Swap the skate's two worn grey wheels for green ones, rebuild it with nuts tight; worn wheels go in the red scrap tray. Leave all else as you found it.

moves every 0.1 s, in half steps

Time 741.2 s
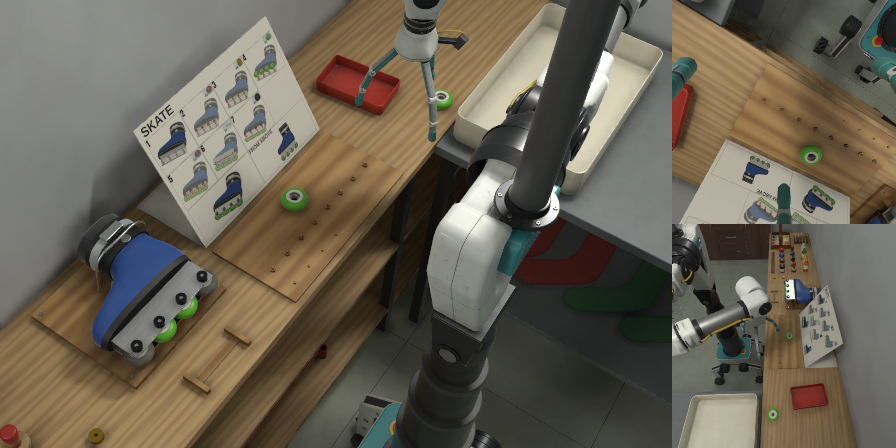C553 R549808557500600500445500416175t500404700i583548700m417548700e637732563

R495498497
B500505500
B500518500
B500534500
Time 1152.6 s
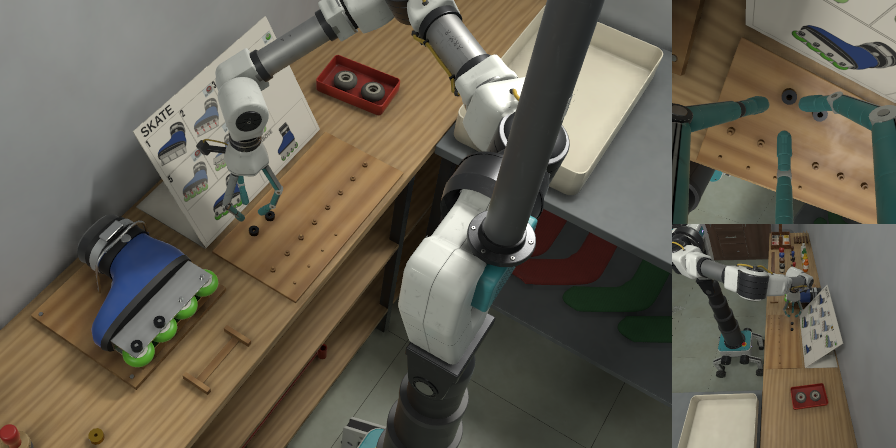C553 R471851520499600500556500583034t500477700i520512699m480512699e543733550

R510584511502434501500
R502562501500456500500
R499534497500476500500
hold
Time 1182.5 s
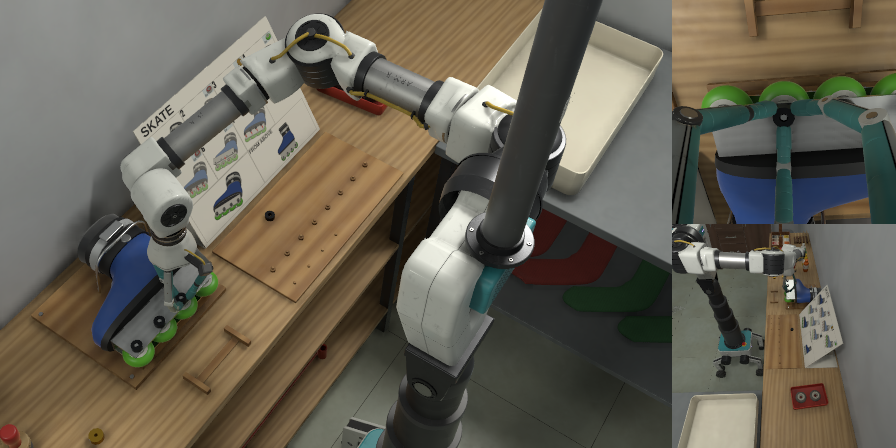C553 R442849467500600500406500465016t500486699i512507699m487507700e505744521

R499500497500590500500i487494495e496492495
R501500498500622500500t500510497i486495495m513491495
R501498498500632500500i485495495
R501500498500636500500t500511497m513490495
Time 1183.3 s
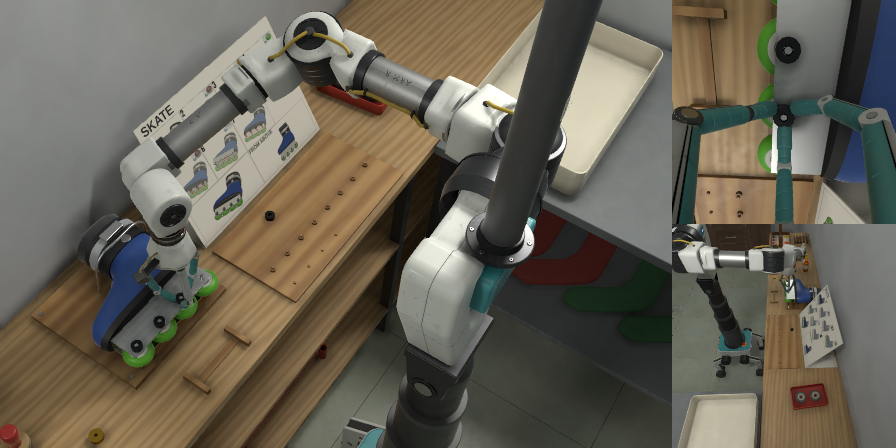C553 R442849467500600500460500592016t500486699i513506699m488508700e504742520

R502500497500636500500i484496494m513489494e496490495
R502500497502638501500
R502498497502634501500
R502498497500614500500
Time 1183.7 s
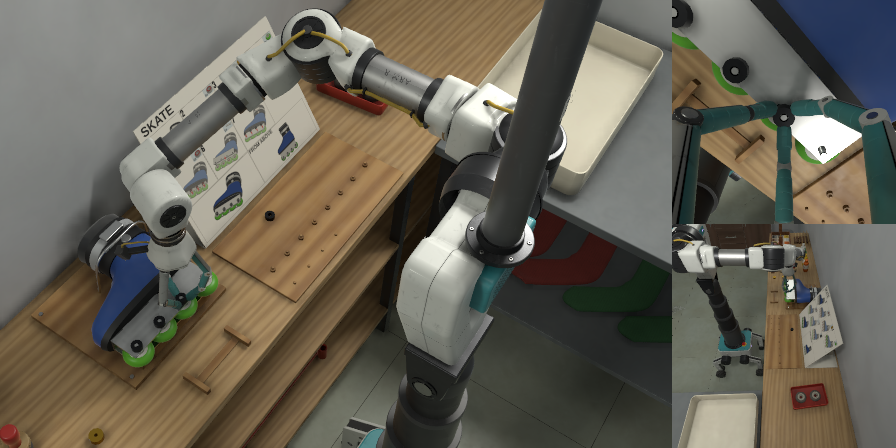C553 R442850467500600501539499592016t500486699i512507699m487507699e503740519

R502498497499590502500
R502498497499572502500
R502498497500566500500
R502498497500566500500
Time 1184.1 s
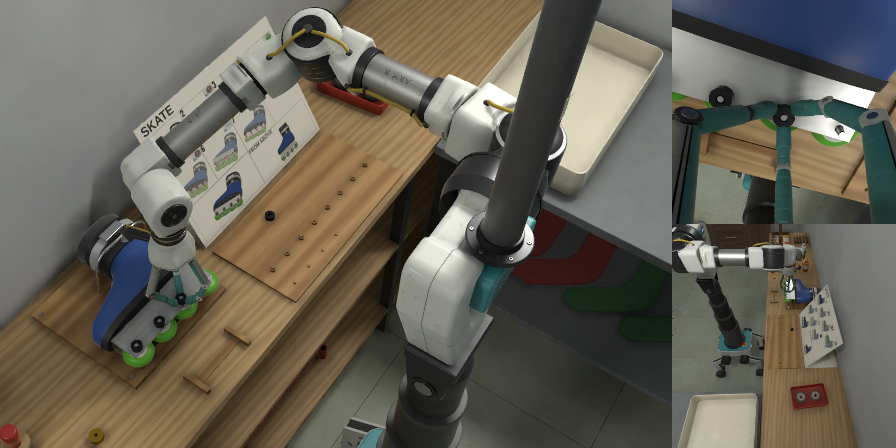C553 R442850467500600500576500566016t500486699i512507699m487507699e503739519

R502498497500566500500
R502498497500564500500
R502498497500564500500
R500498496500564500500
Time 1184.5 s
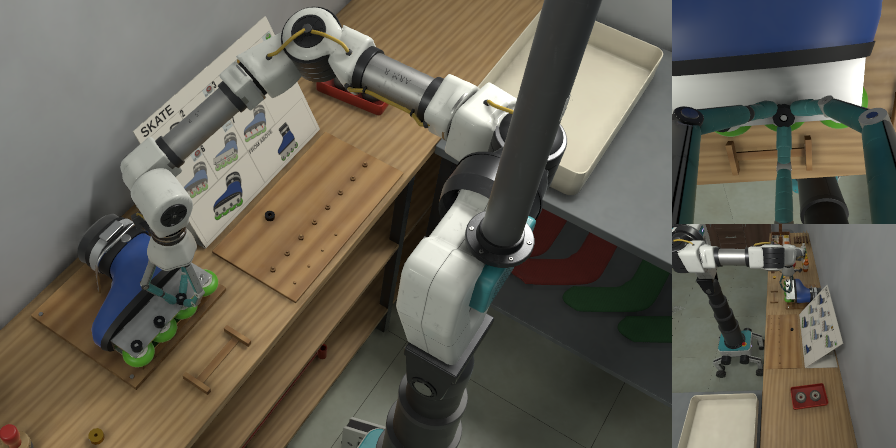C553 R442850467500600500595500532016t500486699i513506699m488508699e503739519

R500498496500566500500t500511496i484497495m513489495e496494495
R500498496500566500500
R502498497500562500500i482499495m511486495
R501498498500492500500
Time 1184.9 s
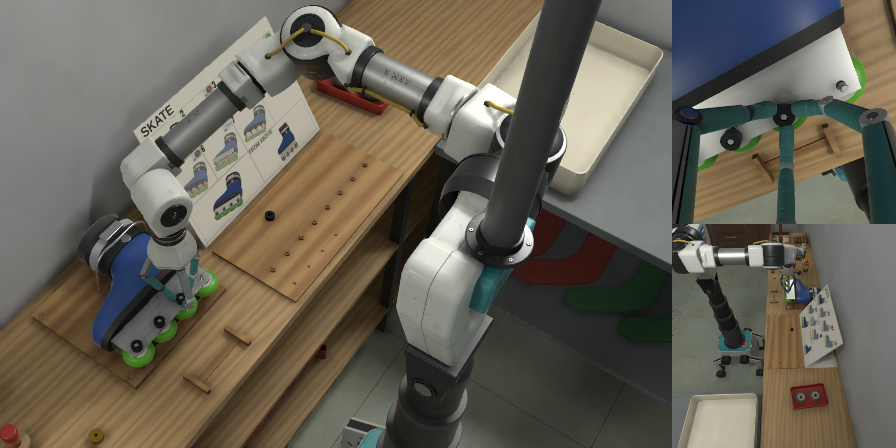C553 R442850467500600500600500495015t500486699i511509699m490509699e503737519

Rm509484495
R498498499i486494495m508485495
Ri489492495
hold
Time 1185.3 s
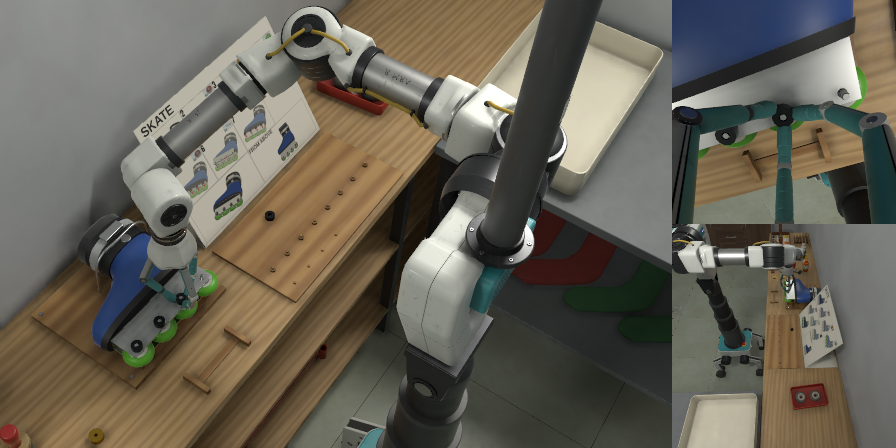C553 R442850467500600500599500511015t500485699i509510699m488508700e503738519

Rt500508497i493493497m508489496
R499496497t500503499i497498499m503496499
R499494497t500499500i500501500m499500500
Rt500499500i501501500m499501500
Rt500498500i501501500m498500500
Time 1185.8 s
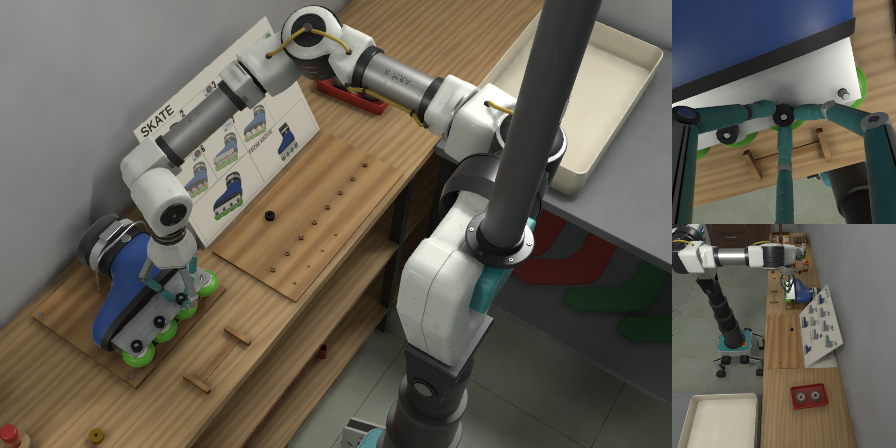C553 R442849467500600500599500511020t500484699i510512699m486509700e503738519

Rt500498500i502501500m498500500
Rt500495500i505502500m495502500
Rt500497500i506500500m496502499
Rt500498500i505499500
Ri503498500
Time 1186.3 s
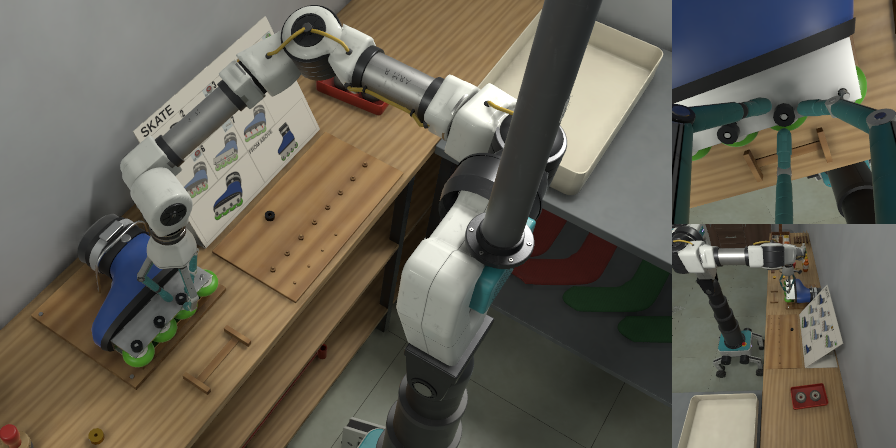C553 R442849467500600500599500511029t500479699i516512699m482511699e503738519

hold
Rt500499500i501499500
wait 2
R500500496500508500500
R500500496500516500500t500502500i498498500m502499500
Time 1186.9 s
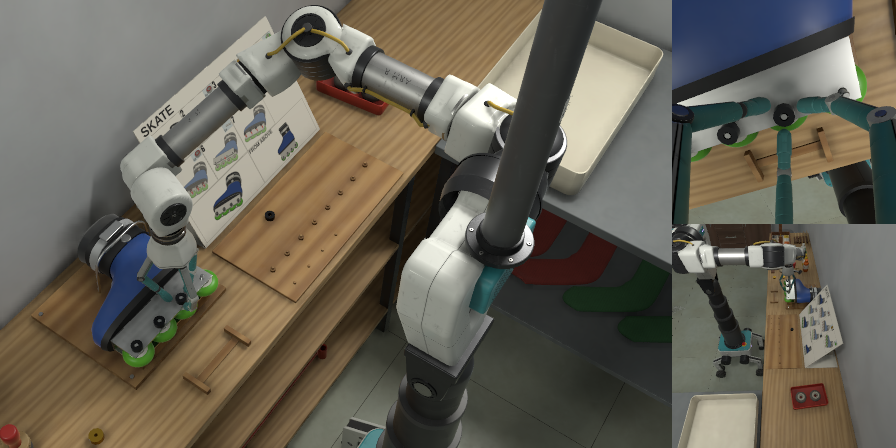C553 R442849467500600500600500509030t500478699i518511699m481511699e503738519

Rt500504500i496497500m504498500
R501498498500508500500t500504500m504498500
R501498498t500504500i496498500m504498500
Rt500504500i496498500m504497500
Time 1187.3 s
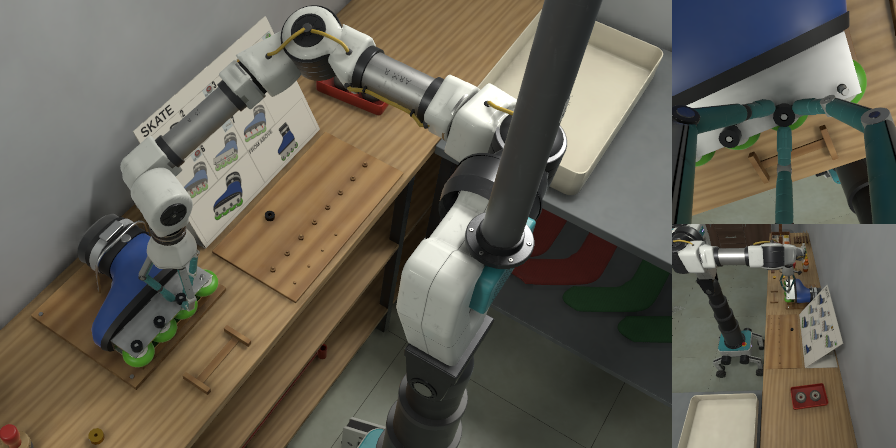C553 R442849467500600500600500504020t500484699i514508700m486509699e503738519

Rt500504500i496497500m504497500
Rt500499500i499499500m501499500
Rt500505498i491495497m508495497
Rt500512496i483491493m516491494
Rt500516494i478488490m521488491
Rm520488491
Ri480487491
Rm519487491
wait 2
R500498496500516500500
R500500496500532500500
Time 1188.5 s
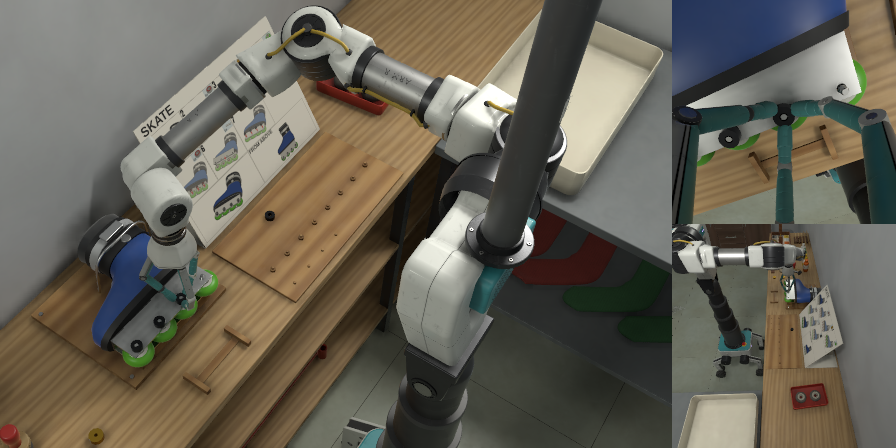C553 R442849467500600500600500502015t500486698i512507699m488508699e503738519

R499500497500546500500
R499500497500546500500
R499500497502540501500i478490491m516485492
R501500498502530501500
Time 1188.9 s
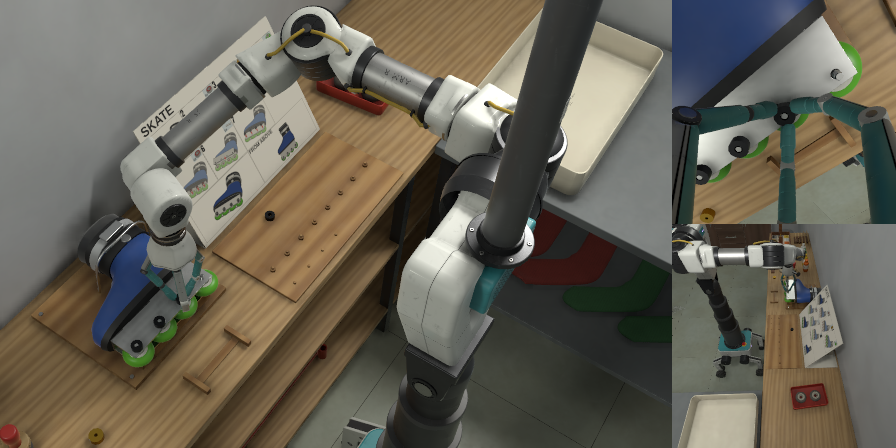C553 R442850466500600500597500476016t500486698i514505699m491510699e503738518

R501500498500524500500i476492491m514482492
R500500500500522500500
R503500499501522498500i475494491m515486493
R503500499501522498500
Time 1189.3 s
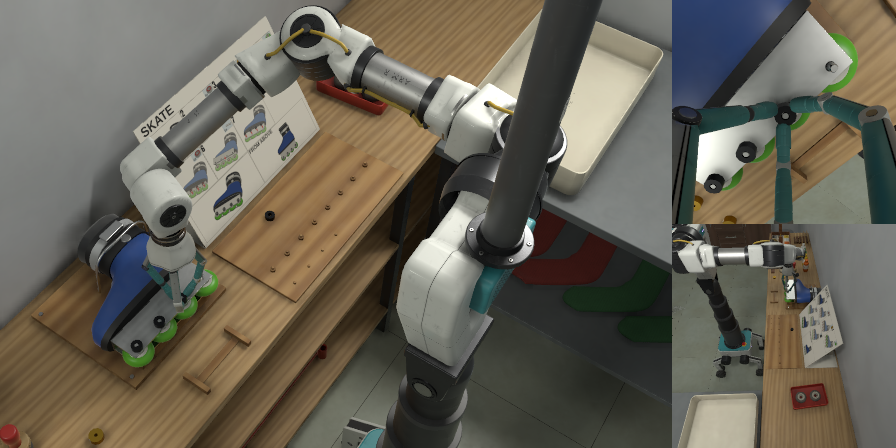C553 R442850466500600500593500463015t500487698i515505699m489506698e503737518

R503500499500522500500
R503500499500522500500i474495491m516488493
R503500499500518500500
R503500499500514500500
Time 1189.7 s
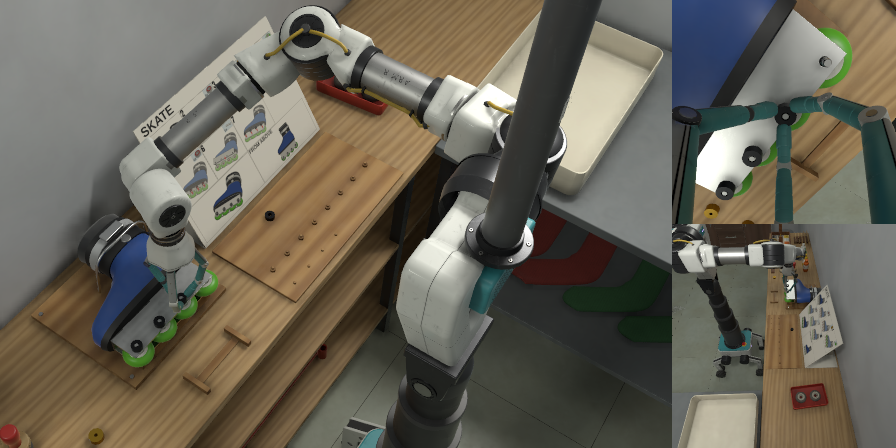C553 R441850467500600500587500451015t500487698i514504699m488507699e502737518

R504500498500510500500i474496490m517487492
R502500497500508500500
R501498494500506500500
R501498494500508500500t501513496i475498491
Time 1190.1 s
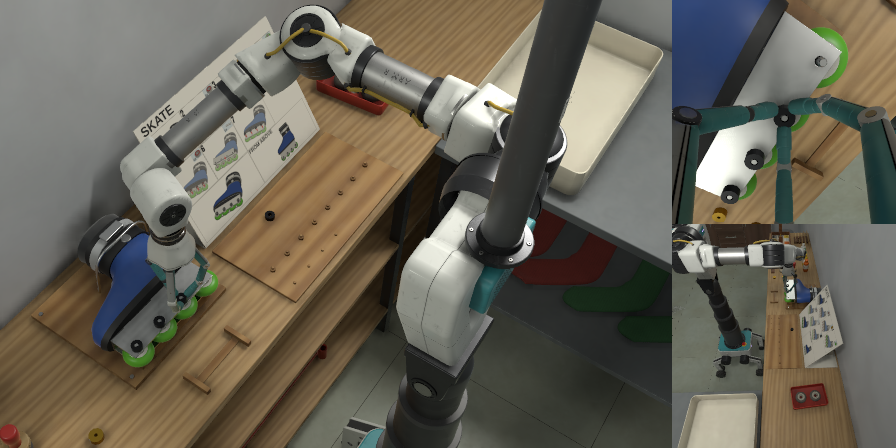C553 R442850467500600500585500447015t500487698i513504699m487507699e503737518

R501498494500512500500
R501498494500516500500i475499491m519485491
R501498494500520500500
R501498494500522500500
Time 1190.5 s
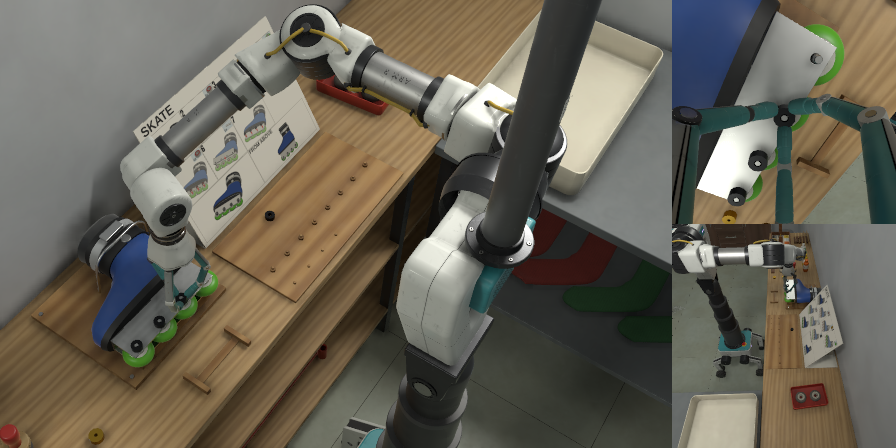C553 R442850467500600500580500440015t500487698i513504699m488508699e503737518

R500498496500522500500i474500491m518484491
R500498496500522500500
R500498496500522500500t501513496i473502491
R501498494500522500500
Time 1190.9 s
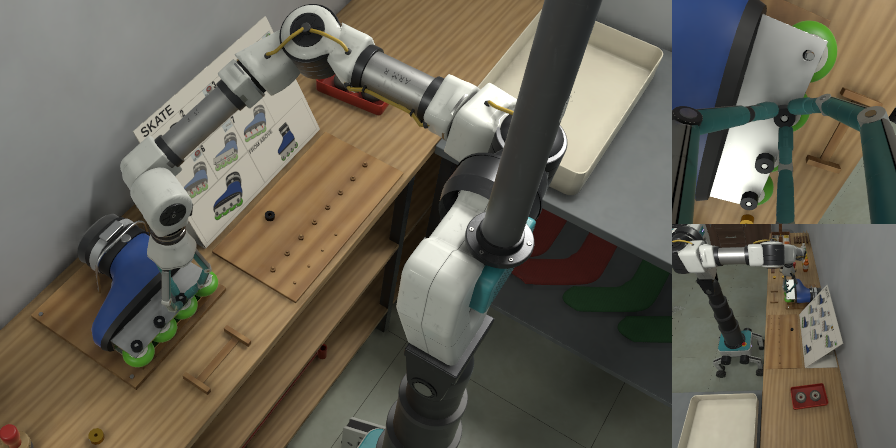C553 R442850467500600500572500430015t500487698i513504699m488509699e503737518

R501498494500522500500t501512496m517481491
R500498493500520500500e498496496
R500498493500516500500
Rt501512496m516480491
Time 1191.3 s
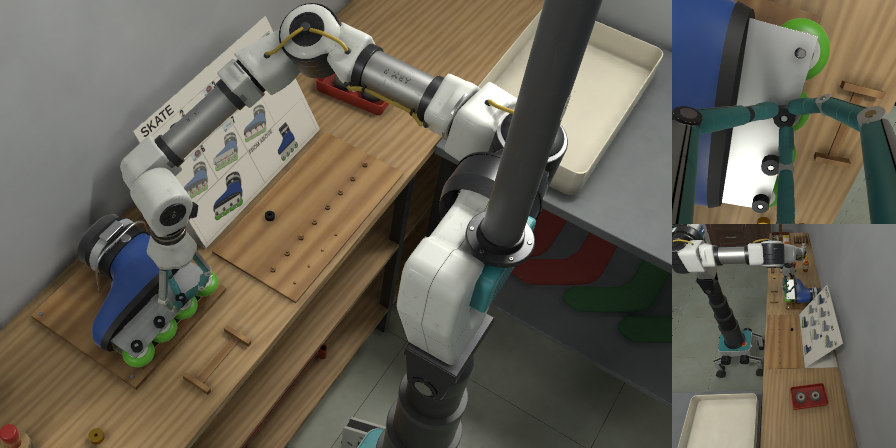C553 R442850467500600500563500423015t500487698i513504699m488510699e502736518

hold
Rt501512496m516479491
hold
Rt501512496m515478491
R500498493500506500500
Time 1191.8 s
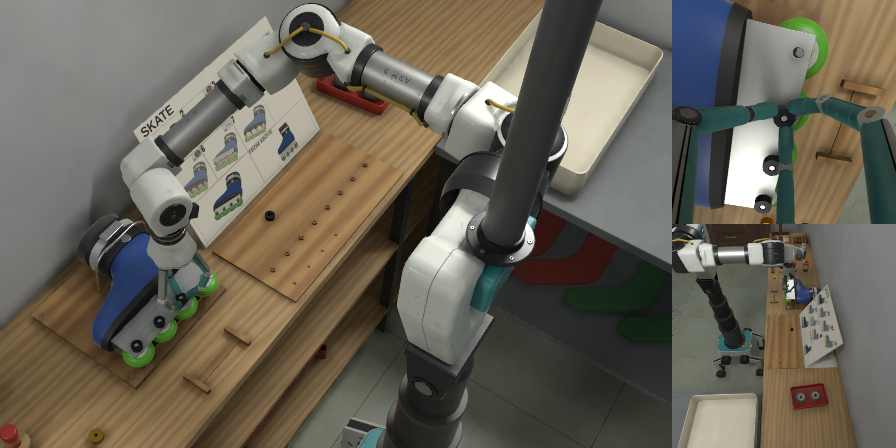C553 R442850467500600500562500422015t500487698i512504699m488509699e502736518

R500498493500512500500
R499498495500518500500
R499498495500518500500t501513496m515477491
R499498495500514500500
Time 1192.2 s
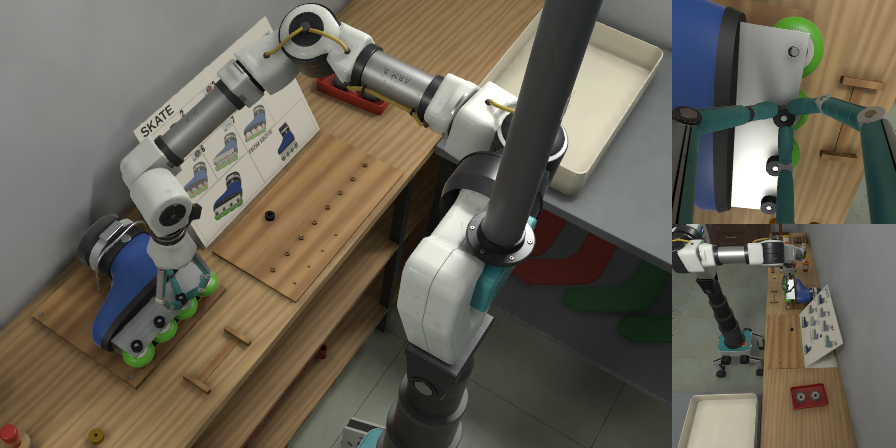C553 R442850467501600500556500417015t500487698i512504699m488509699e502735517

hold
hold
hold
R499498495501506503500
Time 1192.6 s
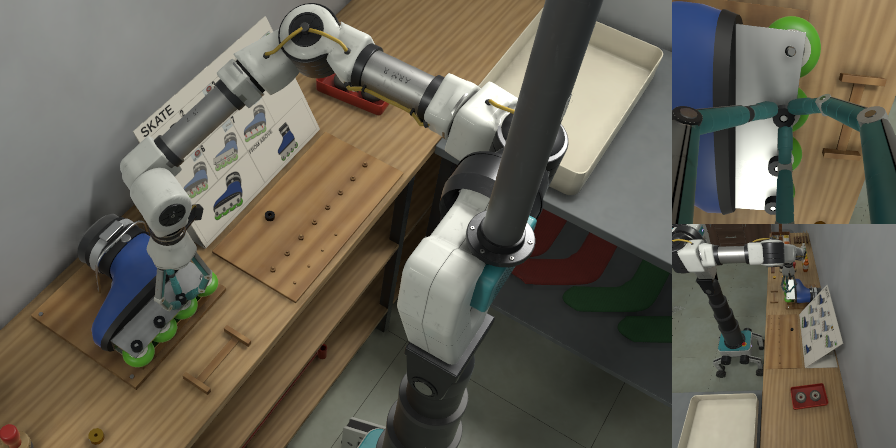C553 R442850467501600500553500415015t500487698i512504699m487509699e502735517

R499498495501512503500
R499498495500518500500
R499498495500518500500
R499500495500514500500
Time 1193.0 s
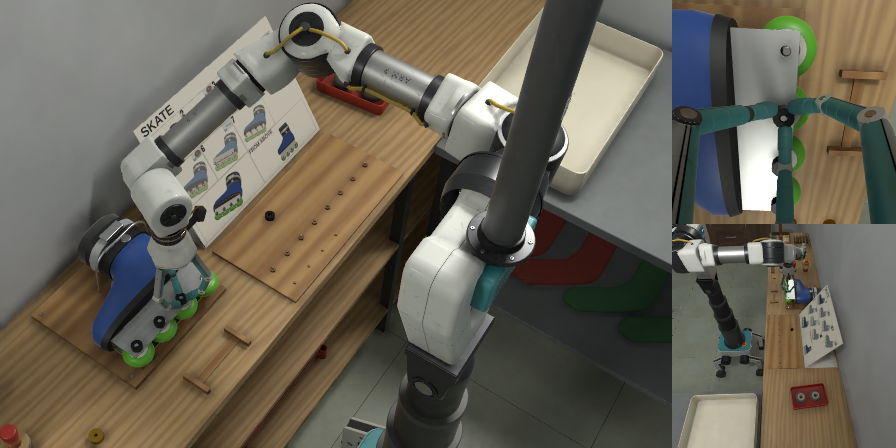C553 R442850467500600500547500412015t500486698i512503699m488509699e502735517

hold
Rt501513496i474503492m515476490
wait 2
R499496495t500507498i488499497m508489496
Rt500501500i499500500m500500501
R499494495t500499500i501501500m499500500
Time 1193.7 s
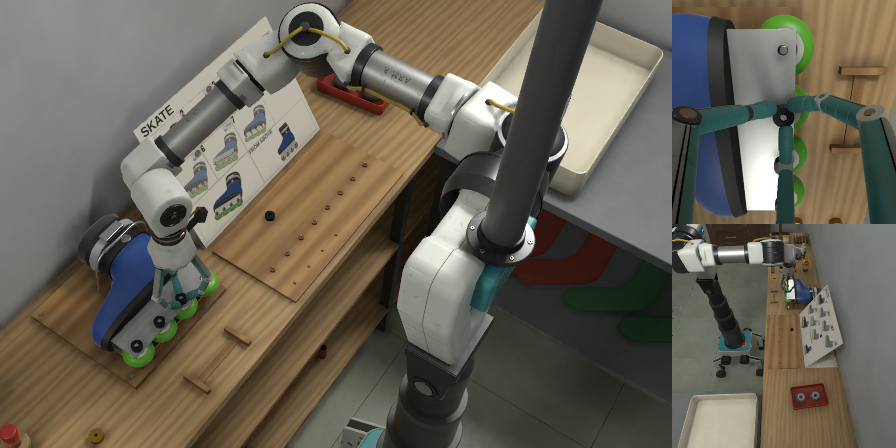C553 R442849467500600500544500410018t500485699i514502699m487510700e502735517

Rt500499500i500502500m498500500
Rt500498499i500503499m498501499
R499498497t500498500i501503500m497501500
Rt500492500i506507500m494503500
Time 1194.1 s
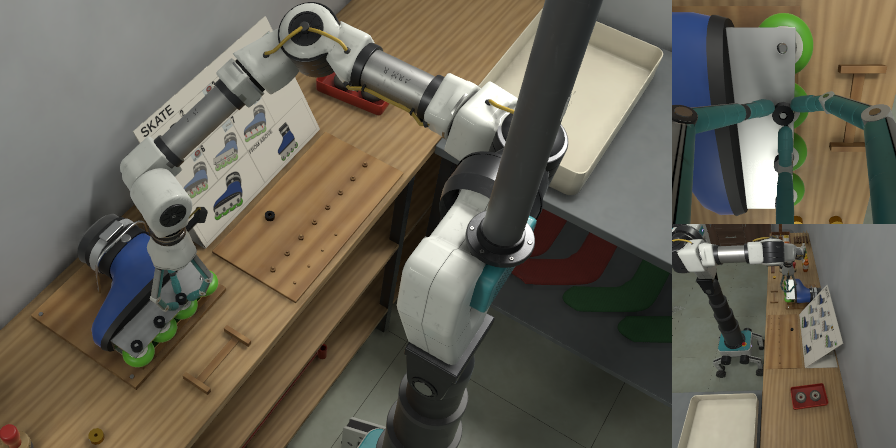C553 R442849466500600500544500410024t500482699i516505699m484510699e502735517

Ri506507500m494502500
R501498498t500496500i504505500
hold
hold
Rt500500501
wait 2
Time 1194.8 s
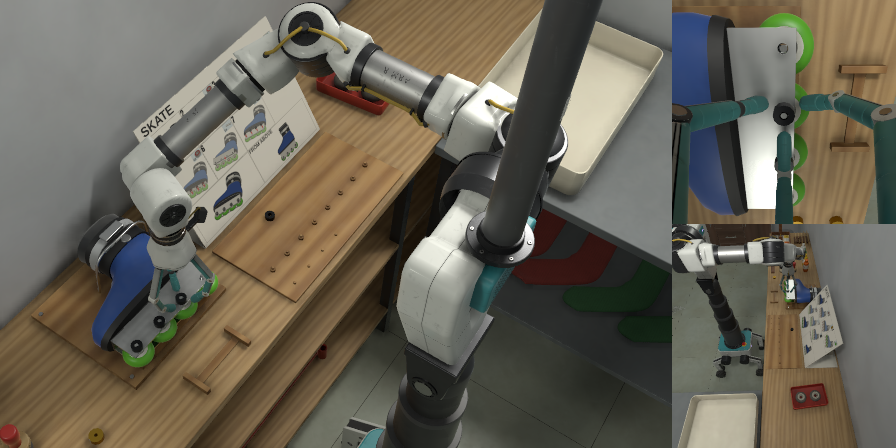C553 R442849467500600500544500410036t500476700i521511699m479512699e502735517

hold
R501484498
R503468499500496500500t500501500i499500501m501499501
R507458509500482500500
R515458521500466500500i499500500m501499500
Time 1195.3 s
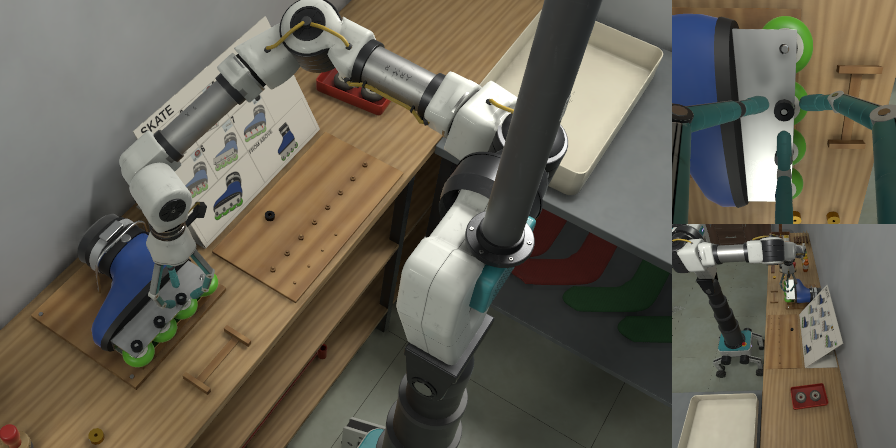C553 R442845467500600500546500411035t500477700i521512700m480512700e503732518

R535470551500444500500
R553484583500428500500
R569494607500416500500
R574498617501410498500e593494586
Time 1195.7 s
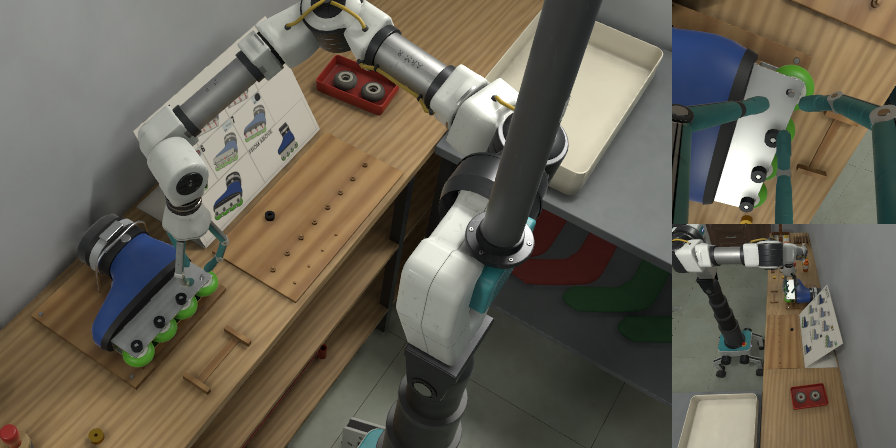C553 R449842480499600500576500436034t500477700i520511699m480511699e513730530

R575498620501406498500e595492578
R575498620501406498500
R575498620501406498500
R575498620501406498500
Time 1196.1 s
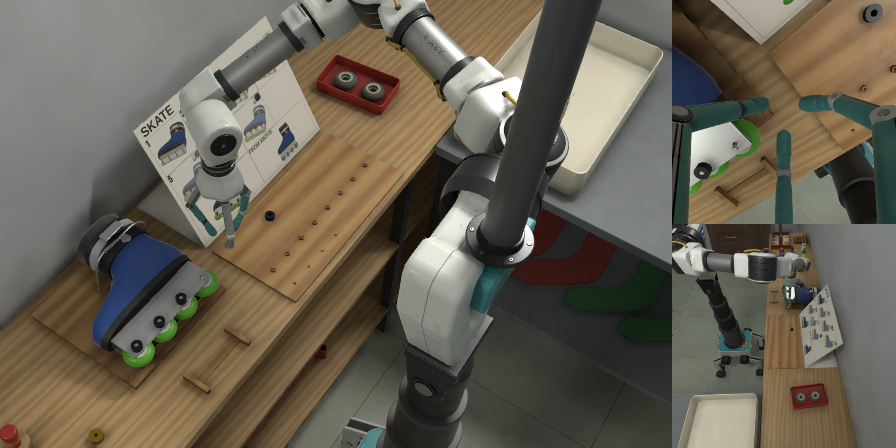C553 R462842501500600500599500486034t500477700i520511699m480511699e530729543

R575498620501406498500
R574502617500404500500
R568522608500398500500e594518538
R560546594500392500500e577528528
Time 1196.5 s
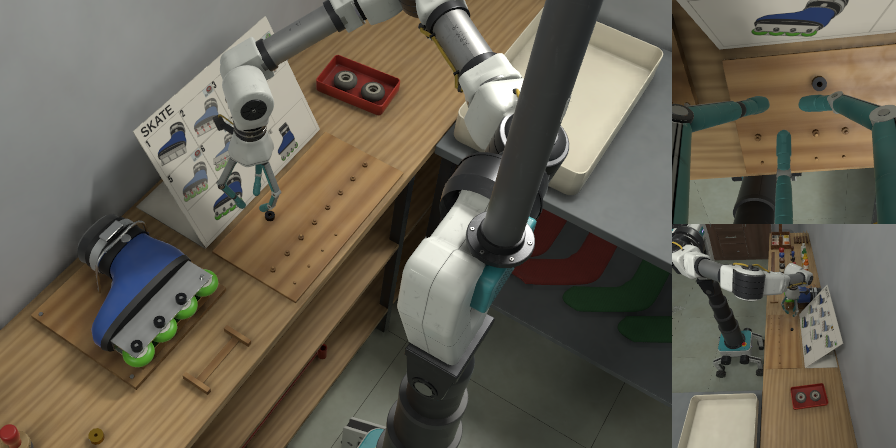C553 R475843522500600500590501543034t500477700i520511699m480511699e549731553

R541574564503398499500e536538514
R524592533503410499500
R508580510502432501500
R503562499500454500500
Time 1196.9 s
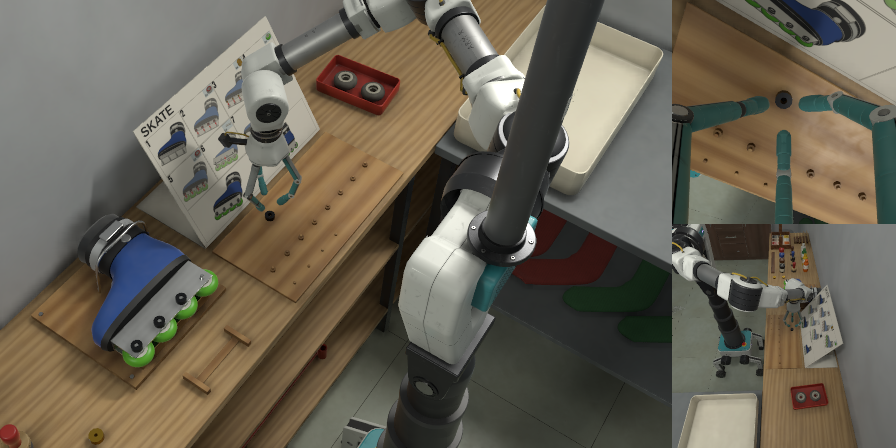C553 R480857531500600500554500584034t500477700i520512699m480511699e553738554

R501534498502476501500
hold
hold
R500498496500500500500
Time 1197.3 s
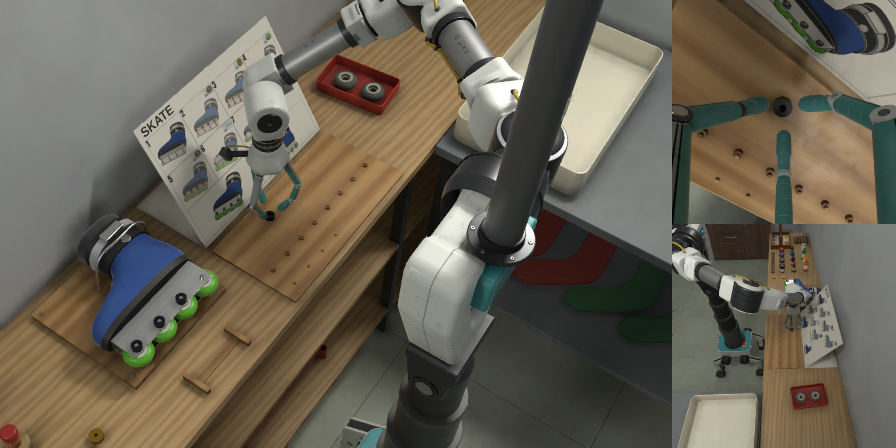C553 R480862532500600500545500589034t500477700i520512699m480511699e552740554

hold
hold
R500508496
R502520497
R502528497
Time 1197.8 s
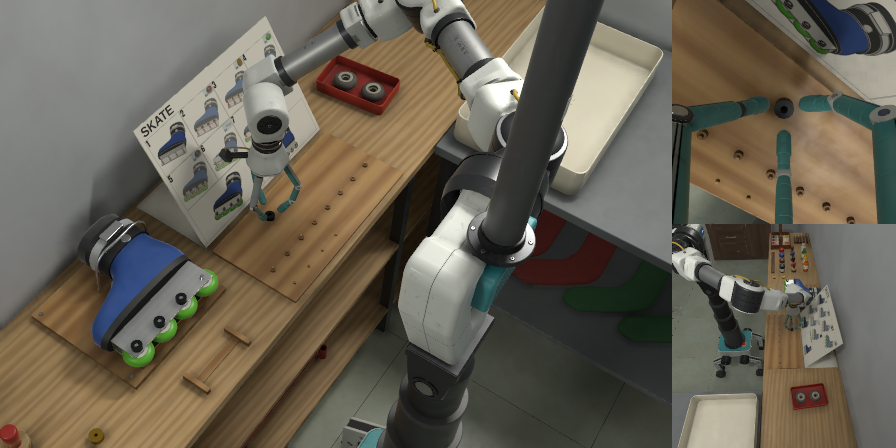C553 R480863531500600500545500589034t500477700i520512699m480511699e551741554

R502528497
R500518496
hold
R501500498
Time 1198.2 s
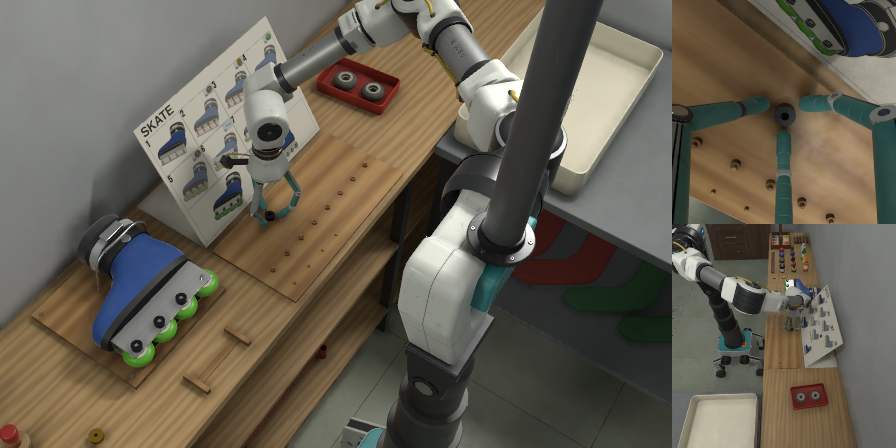C553 R480867531500600500545500589034t500477700i520512699m480511699e550744553

Rt500504500i498499500m502499500
Rt500506500i496498500m504498500
Rt500506500m504498500
Rt500506500i496498500m504498500
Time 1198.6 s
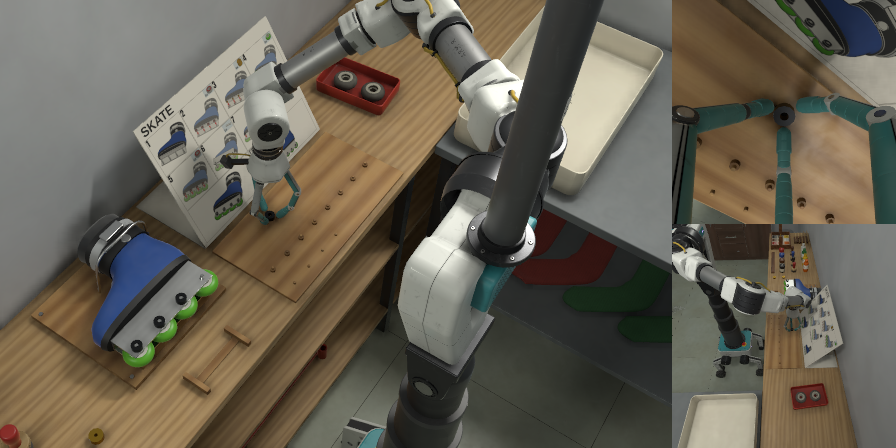C553 R480867531500600500545500589025t500483700i517510699m484509699e550744553

Rt500506500i496498500m504498500
Rt500506500i496498500m504498500
Rt500501500i501500500m504497500
Rt500504498i495497498m505497498
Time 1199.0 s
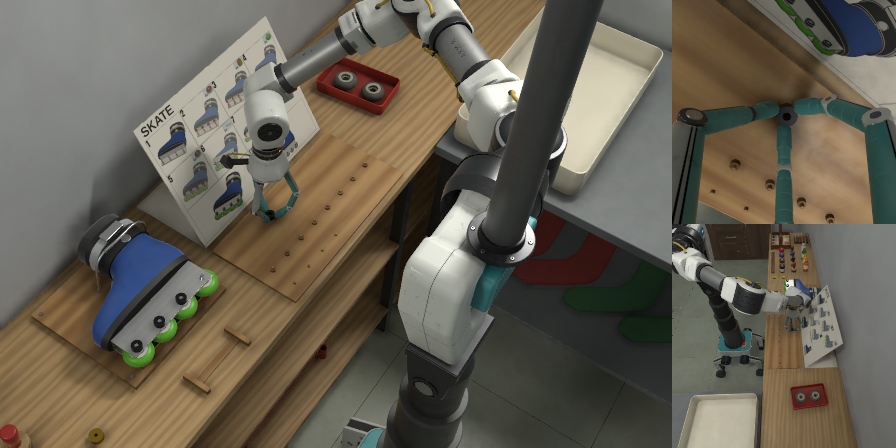C553 R480867531500600500545500589018t500487700i515509700m486508700e550744553

Rt500508497i489493496m510494496
Rt500508497m509496496
hold
Ri489494496
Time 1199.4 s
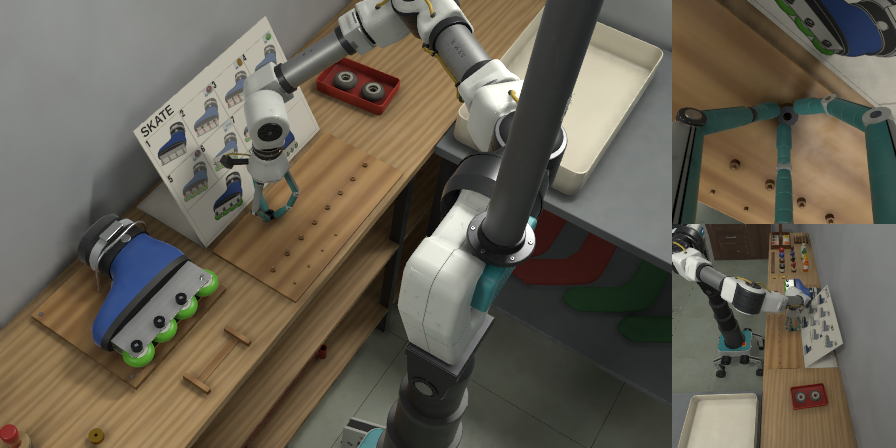C553 R480867531500600500545500589016t500489699i515508699m488507699e550744553

Ri488494496
hold
hold
R501484498500498500500t500507498i488493496m510495497
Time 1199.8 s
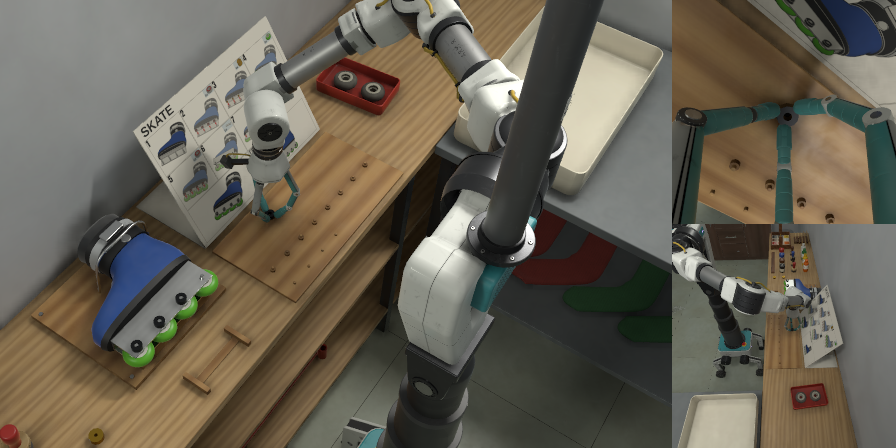C553 R480867531500600500545500589016t500489699i515509699m487507699e550744553

R499466497500494500500i487492495m510495496
R499446497500480500500t500508497m511495496
R500430496500462500500
R498410492500436500500e517456506
